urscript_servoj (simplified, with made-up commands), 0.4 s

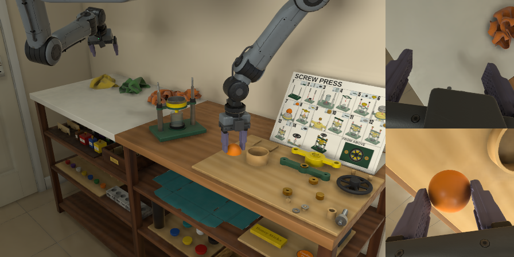R joints 44 63 -115 105 -25 -33 -94, 190 -343 101, 0 0 -100, 50 -87 0, 53. L joints 12 10 -2 94 3 -73 18, 607 324 320, 54 16 -83, 31 -95 2, 94. Torso joints 782. Base. Camera -896 -480 648, 89 23 -40, 24 -97 -2
right: servoj([0.7639, 1.1047, -2.0137, 1.8407, -0.4290, -0.5768, -1.6410])
right: rq_move(111)
left: servoj([0.2079, 0.1664, -0.0412, 1.6445, 0.0571, -1.2793, 0.3225])
left: rq_move(0)
set_torso([0.782])
set_base([0.000, 0.000, 0.0000])

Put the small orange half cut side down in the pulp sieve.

right: servoj([0.8810, 0.9509, -1.8957, 1.8767, -0.7637, -0.6088, -1.3638])
right: rq_move(115)
left: servoj([0.2080, 0.1656, -0.0400, 1.6445, 0.0562, -1.2796, 0.3221])
set_base([0.000, 0.000, -0.0001])
